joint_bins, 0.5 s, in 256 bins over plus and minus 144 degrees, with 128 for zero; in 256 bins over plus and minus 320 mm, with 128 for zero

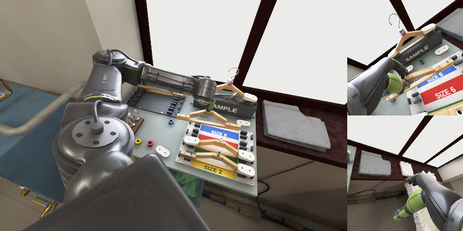R joints 94 27 -64 87 -120 96 -128, 579 -114 398, 0 0 -100, 100 0 0, 96, tips 15 -12 123, 21 106 124, 4 106 125, -13 107 122, -28 104 102. L joints 72 71 -87 118 40 -76 94, 471 357 146, 5 -5 -100, -80 -60 -1, 10, tips 16 -34 124, 23 -59 125, 6 -59 125, -10 -43 56, -22 -42 51. Torso joints 468. Base. Head 54 48. Camera 71 66 640, 39 54 -74, 81 -59 0

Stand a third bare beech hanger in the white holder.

128 128 128 128 128 128 128 255 128 128 128 128 128 128 128 128 128 128 128 128 128 128 128 126 118 128 128 124 121 136 0 128 128 128 128 128 128 128 128 128 128 128 128 128 128 128 128 128 128 128 128 128
